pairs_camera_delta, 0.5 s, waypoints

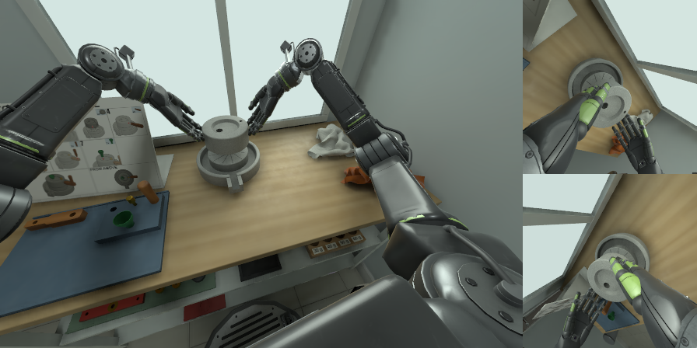R -72 -205 511, -97 22 -7, 4 48 88, 32, tips 55 104 75, 27 144 96, 5 158 96, -17 145 97, -40 123 85. L -156 -193 496, 95 -13 28, 18 -52 -84, 32, tips 56 -104 75, 27 -143 97, 4 -158 96, -18 -145 97, -40 -124 85. Base. Camera 477, 0 -70 -71

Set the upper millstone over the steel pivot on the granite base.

R: position x=-37 y=+5 z=-1 rotation rx=-0.9 ry=-8.2 rz=+2.7 grip=-15 thumb thumb_x=+0 thumb_y=+0 thumb_z=+0 index index_x=-4 index_y=-19 index_z=+17 middle middle_x=+3 middle_y=-31 middle_z=+28 ring ring_x=+5 ring_y=-8 ring_z=+8 | L: position x=+18 y=-5 z=+7 rotation rx=+2.8 ry=+7.0 rz=-3.8 grip=-15 thumb thumb_x=+0 thumb_y=+0 thumb_z=+0 index index_x=-3 index_y=+12 index_z=+11 middle middle_x=+3 middle_y=+31 middle_z=+27 ring ring_x=+6 ring_y=+16 ring_z=+15 little little_x=+0 little_y=+0 little_z=+0 | base forward=+0 left=+0 turn_left=+0.0
